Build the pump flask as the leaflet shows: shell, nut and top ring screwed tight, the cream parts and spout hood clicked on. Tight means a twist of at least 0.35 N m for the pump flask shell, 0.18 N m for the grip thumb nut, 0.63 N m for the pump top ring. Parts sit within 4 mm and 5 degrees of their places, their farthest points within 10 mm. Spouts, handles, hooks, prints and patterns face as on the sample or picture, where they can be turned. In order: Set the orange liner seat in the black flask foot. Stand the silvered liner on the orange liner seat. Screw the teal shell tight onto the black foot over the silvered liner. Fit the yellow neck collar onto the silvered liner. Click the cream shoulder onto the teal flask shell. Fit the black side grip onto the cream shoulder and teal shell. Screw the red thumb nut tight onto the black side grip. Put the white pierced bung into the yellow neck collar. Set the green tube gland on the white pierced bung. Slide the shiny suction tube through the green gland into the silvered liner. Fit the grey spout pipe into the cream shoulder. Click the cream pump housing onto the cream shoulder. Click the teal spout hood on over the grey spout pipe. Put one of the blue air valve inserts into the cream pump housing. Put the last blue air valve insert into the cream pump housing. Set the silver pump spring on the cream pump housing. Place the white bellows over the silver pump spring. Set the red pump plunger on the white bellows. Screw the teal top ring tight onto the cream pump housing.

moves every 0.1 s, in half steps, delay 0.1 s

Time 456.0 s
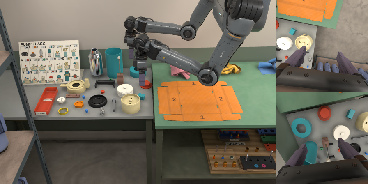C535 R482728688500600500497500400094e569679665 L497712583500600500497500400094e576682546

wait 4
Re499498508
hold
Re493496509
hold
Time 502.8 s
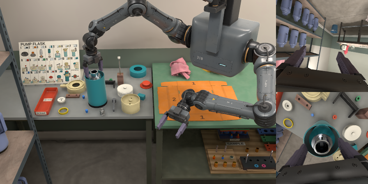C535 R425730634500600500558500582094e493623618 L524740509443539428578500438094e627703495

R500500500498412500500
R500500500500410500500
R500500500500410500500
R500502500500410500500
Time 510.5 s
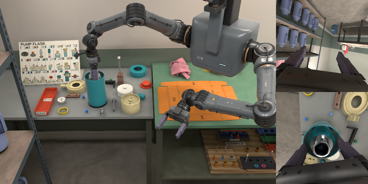C535 R425733634500600500452500588094e490634608 L524740509443539428578500438094e627703495

R500500500500410500500
R500500502500436500500
R500500502500466500500
hold
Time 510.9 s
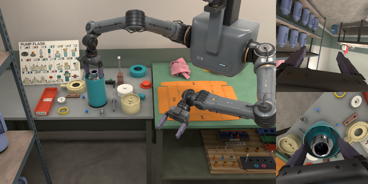C535 R425733634500600500411500545094e490638605 L524740509443539428578500438094e627703495

hold
R502508498500516500500
R502514498500538500500
R502510498500566500500e502480514
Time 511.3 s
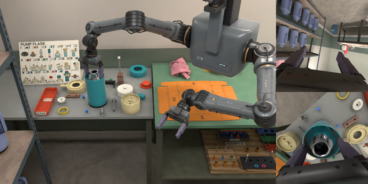C535 R425734634500600500414500551094e490638605 L524740509442539428578500438094e627703495

R502508500500592500500
R502510500500606500500
R504510500500610500500
R504510500500610500500
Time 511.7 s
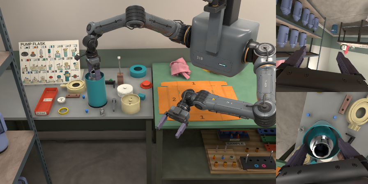C535 R425734633500600500468500595094e491631610 L524740509442539428578500437094e627703495

R504512500500608500500
R504512500500608500500
R506512501498608500500e500476534
R506512501498608500500e499476538
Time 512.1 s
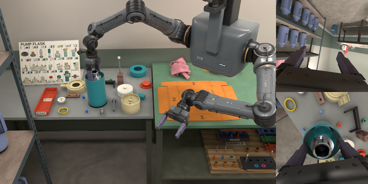C535 R425734633500600500548500588094e491626616 L524740509442539428578500437094e627703495

R506514499500610500500e498480536
R506514499500610500500
R506514499498608500500
R506516499498604500500
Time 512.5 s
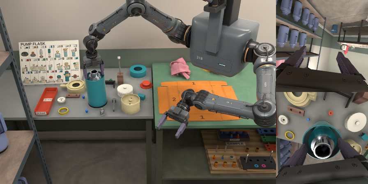C535 R425734633500600501597500523094e492621624 L524740509442539428578500437094e627703495

R508516499498596500500
R508516499498576500500
R508516499500556500500
R508516499500546500500
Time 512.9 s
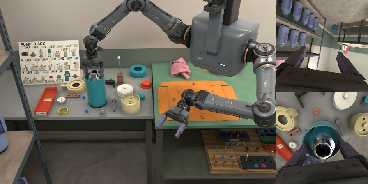C535 R425735634500600500592500460094e491619630 L524740509442539428578500437094e627703495

R506516499500544500500
R504516499500542500500
R504516500500536500500
R506516503500524500500
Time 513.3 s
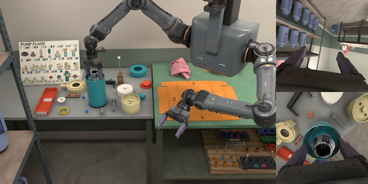C535 R425735633500600500576500435094e491618633 L524740509442539428578500438094e627703495

hold
hold
R508514503500516500500
R507514505500530500500
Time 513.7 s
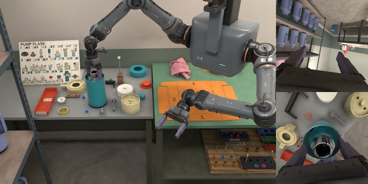C535 R425735633500600500571500430094e491618634 L524740509442539428578500438094e627703495

R507514505500534498500
R508514503500532498500
R506514501500520500500
hold
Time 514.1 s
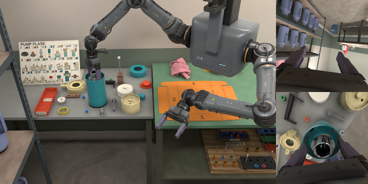C535 R425735633500600500555500417094e491617636 L524740509442539428578500437094e627703495

hold
hold
R508516503500518498500
R508518503500530498500
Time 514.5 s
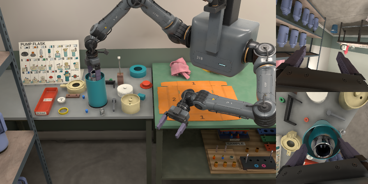C535 R425735633500600500551500414094e491617636 L524740509442539428578500438094e627703495

R508518503500532498500
R510518503500532498500
R510518503500522498500
hold
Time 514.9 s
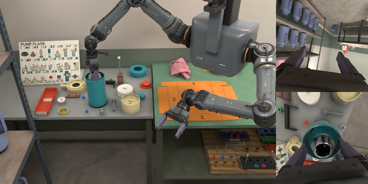C535 R425735634500600500535500406094e491617638 L524740509442539428578500438094e627703495

R508518501
hold
R508516501500504498500
R504504500500492500500
R500494500500474500500
R496492501500440500500
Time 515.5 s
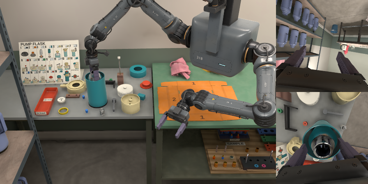C535 R426734633500600500540500408094e491617637 L524740509442539428578500437094e627703495

R496494501500406500500
R498498500500392500500
R500500498502394500500
R500500500502414500500
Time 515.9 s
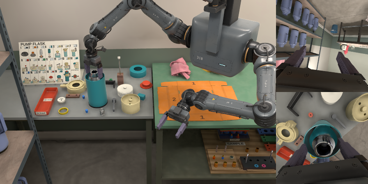C535 R425733634500600500590500457094e492619629 L524740509442539428578500438094e627703495

R500500500500438500500
R500500500500466500500
R500502502
hold
